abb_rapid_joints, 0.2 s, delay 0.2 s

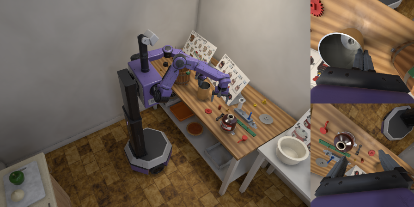R joints 154 -6 -34 98 42 -76 -67, 471 -420 1094, 0 0 -100, -76 64 0, 94. L joints 96 -1 77 60 -49 -98 105, 554 -56 941, 0 1 -100, -28 96 0, 6. Torso joints 757. Base. Camera -424 -1310 2335, 26 63 -73, 90 -42 -4
T_ROB_R: MoveAbsJ [154.5,-5.7,-33.5,98.2,41.6,-75.6,-67.0], vmax, fine, tool0;
T_ROB_R: g_MoveTo 94.0;
T_ROB_L: MoveAbsJ [95.8,-0.6,76.6,60.4,-48.7,-97.7,105.3], vmax, fine, tool0;
T_ROB_L: g_MoveTo 6.3;
Set_torso [757.5];
Set_base [0.0,0.0,0.0];

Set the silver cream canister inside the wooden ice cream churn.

T_ROB_R: MoveAbsJ [154.5,-5.6,-33.5,98.3,41.6,-75.5,-67.1], vmax, fine, tool0;
T_ROB_L: MoveAbsJ [106.4,11.0,78.2,71.4,-38.7,-105.3,117.9], vmax, fine, tool0;
T_ROB_L: g_MoveTo 0.0;
